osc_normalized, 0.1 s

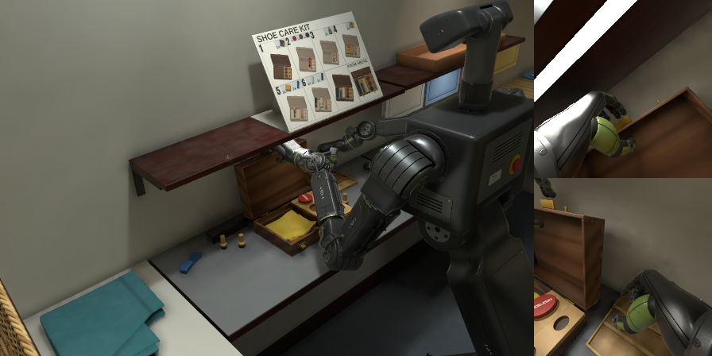R 628 -123 80, 0 56 -83, 97 21 14, 22, tips 15 21 124, 15 73 125, 7 44 74, -10 40 66, -22 39 60. L 636 73 225, 81 -1 -58, -58 0 -81, 48, tips 15 -16 124, 21 -78 125, 4 -79 125, -12 -54 94, -23 -48 83. Base. Camera -476 974 913, 69 -54 -48, -64 -77 -6

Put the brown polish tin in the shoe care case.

[0.000, 0.000, 0.000, 0.000, 0.000, 0.000, 0.54, 0.000, 0.000, 0.000, 0.000, 0.000, 0.000, 0.000, 0.000, 0.000, 0.000, 0.000, 0.000, 0.000, 0.000, 0.000, 0.024, -0.002, -0.007, 0.000, 0.000, 0.000, 0.01, 0.000, 0.000, 0.000, 0.000, 0.000, 0.000, 0.000, 0.000, 0.000, 0.000, -0.006, 0.006, 0.000, 0.000, 0.000, 0.000, 0.000, 0.000]
